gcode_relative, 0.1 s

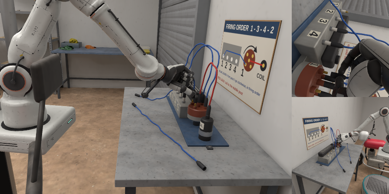R 733 257 159, 88 0 -47, 3 100 5, 1, tips 24 50 155, 26 79 157, 9 64 88, -15 61 79, -32 59 72. Base. Camera 582 -747 474, -7 94 -33, 99 9 4

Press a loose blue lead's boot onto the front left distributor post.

G91 G1 X0.1 Y-0.2 Z-3.3 A0.0 B0.0 C0.0 S0.0
